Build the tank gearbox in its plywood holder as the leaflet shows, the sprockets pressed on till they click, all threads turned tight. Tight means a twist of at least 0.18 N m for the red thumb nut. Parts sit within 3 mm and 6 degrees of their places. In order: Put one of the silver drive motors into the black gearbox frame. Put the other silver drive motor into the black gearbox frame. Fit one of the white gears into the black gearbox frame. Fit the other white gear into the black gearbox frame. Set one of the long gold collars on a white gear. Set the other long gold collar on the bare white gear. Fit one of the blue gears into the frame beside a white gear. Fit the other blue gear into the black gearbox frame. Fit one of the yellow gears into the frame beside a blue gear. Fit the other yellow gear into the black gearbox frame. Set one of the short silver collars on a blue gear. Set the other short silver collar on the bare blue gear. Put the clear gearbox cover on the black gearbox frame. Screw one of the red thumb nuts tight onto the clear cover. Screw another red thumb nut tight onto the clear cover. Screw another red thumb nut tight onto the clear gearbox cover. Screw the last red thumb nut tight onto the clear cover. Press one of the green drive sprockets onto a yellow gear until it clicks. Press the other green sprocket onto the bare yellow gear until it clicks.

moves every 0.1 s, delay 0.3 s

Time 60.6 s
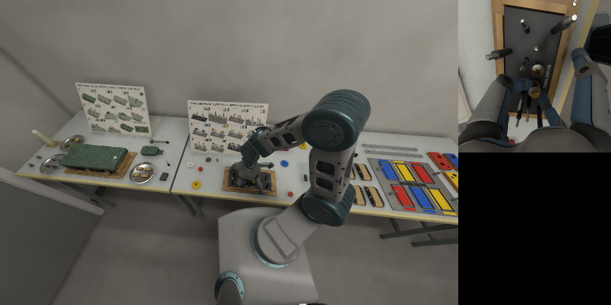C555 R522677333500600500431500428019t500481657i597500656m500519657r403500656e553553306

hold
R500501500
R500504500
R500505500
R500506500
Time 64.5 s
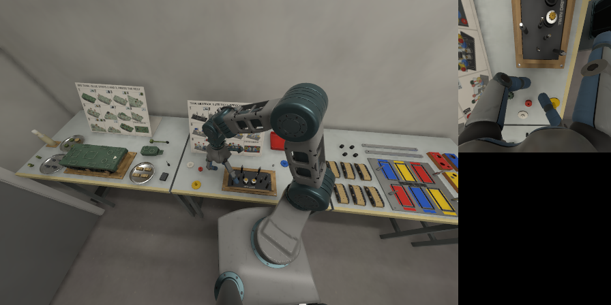C555 R483662347501600500423500437028t500477657i624500638m500523657r376500638e532557317

R450510518501505501500
R452510517501505500500
R459511515501504500500
R468511512501502501500
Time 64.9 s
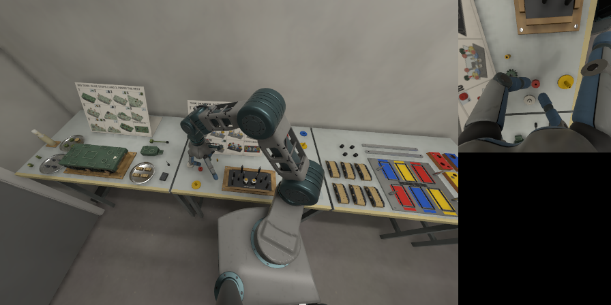C555 R462666354500600500418500443028t500477657i624500638m500523657r376500638e514566325

R482511507
R492511503
R498507501
R500502500
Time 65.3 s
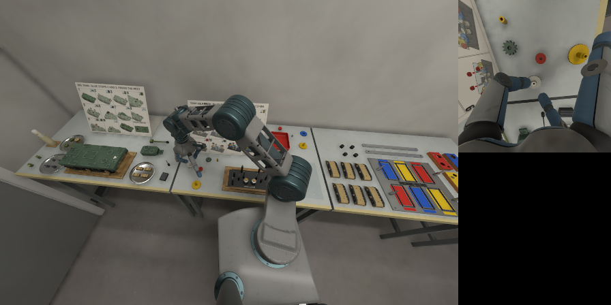C555 R447670359501600500416501446028t500477657i624500638m500523657r376500638e503572329

hold
hold
hold
R500508500
